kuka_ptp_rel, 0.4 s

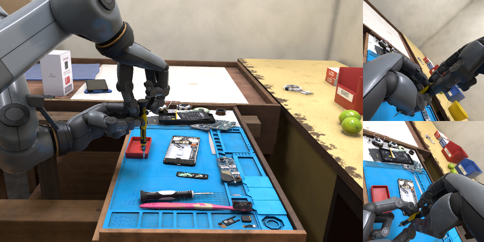R joints 46 53 -37 110 51 -72 34, 639 -151 144, 5 1 -100, 94 34 5, 20, tips 17 28 123, 25 65 125, 6 65 125, -13 40 67. L joints 99 -2 -110 68 -161 93 32, 632 -148 115, 89 -45 -1, -45 -89 -6, 9, tips 17 -36 122, 25 -62 125, 6 -62 123, -14 -42 56. Torso joints 495. Camera 451 -746 353, 39 85 -36, 91 -40 3

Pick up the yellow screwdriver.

R: GRIP(7.9)
R: SET_thumb({thumb_x 0.1, thumb_y 4.4, thumb_z 0.1})
R: SET_index({index_x -1.0, index_y -5.7, index_z 0.1})
R: SET_middle({middle_x 0.0, middle_y -5.9, middle_z 0.1})
L: GRIP(0.0)
